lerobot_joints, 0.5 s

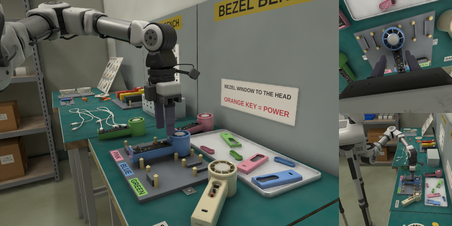R joints -47 109 92 130 77 76 -60, 590 -119 100, 1 -1 -100, -36 -93 0, 52. Torso joints 603. Base. Camera 182 -522 290, 70 66 -26, 68 -73 -4
{"j1.pos": -46.9, "j2.pos": 108.8, "j3.pos": 91.9, "j4.pos": 129.9, "j5.pos": 77.3, "j6.pos": 76.0, "j7.pos": -60.4, "grip.pos": 47, "t1.pos": 603.3, "forward.pos": 0.0, "left.pos": 0.0, "turn_left.pos": 0.0}

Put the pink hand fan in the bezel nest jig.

{"j1.pos": -46.5, "j2.pos": 104.0, "j3.pos": 93.1, "j4.pos": 114.5, "j5.pos": 79.7, "j6.pos": 79.9, "j7.pos": -48.9, "grip.pos": 47, "t1.pos": 603.1, "forward.pos": 0.0, "left.pos": 0.0, "turn_left.pos": 0.0}
